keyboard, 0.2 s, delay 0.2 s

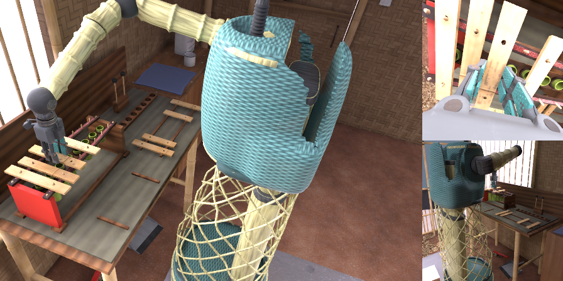R -484 851 878, 0 100 0, 33 0 94, 35. Base. Camera 1084, 6 64 77, 99 -10 0

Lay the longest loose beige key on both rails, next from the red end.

> f8 x8
